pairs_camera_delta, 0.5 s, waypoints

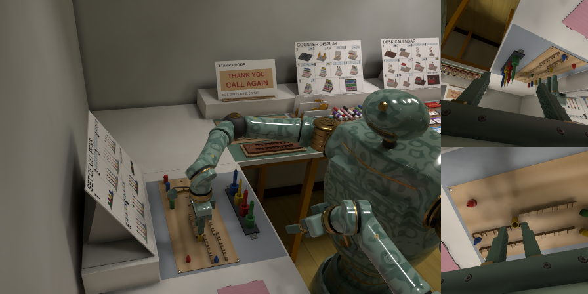R -67 254 1174, -5 85 53, -27 -52 81, 24. L 229 214 1015, -37 26 89, -88 22 -43, 80. Base. Camera 901, 5 -85 -53

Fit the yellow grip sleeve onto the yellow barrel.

R: position x=-1 y=+28 z=+18 rotation rx=-0.2 ry=+0.1 rz=+0.8 | L: position x=+0 y=+0 z=+0 | base forward=+0 left=+0 turn_left=+0.0
